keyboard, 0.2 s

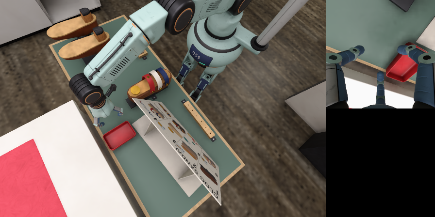R -203 678 214, 0 100 0, 55 0 -84, 79, tips 0 -47 146, 41 24 146, -42 24 147. Base. Camera 746, 7 94 35, 100 -7 0

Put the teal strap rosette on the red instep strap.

> a6 f2 w43 e6 x20 thumb 0 6 -7 index -7 -4 -8 middle 6 -3 -8
